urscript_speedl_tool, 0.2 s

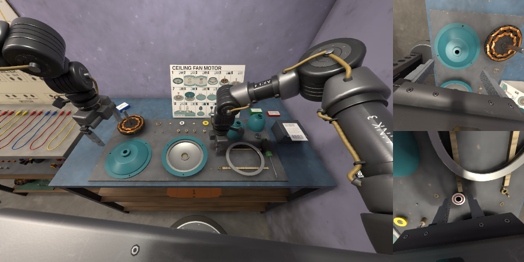R 103 551 363, 0 100 0, 9 0 -100, 41. L -326 378 321, 0 100 0, 17 0 99, 110. Base. Head 6 50. Camera 587, 0 77 64, 100 0 0

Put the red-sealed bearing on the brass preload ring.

speedl(in_tool([-0.001, 0.001, 0.019, 0.00, 0.00, 0.00]), a=5) # right
rq_move(160) # right
speedl(in_tool([0.000, 0.000, 0.000, 0.00, 0.00, 0.00]), a=5) # left
rq_move(0) # left
set_base([0.000, 0.000, 0.00])
set_head([0.00, 0.00])
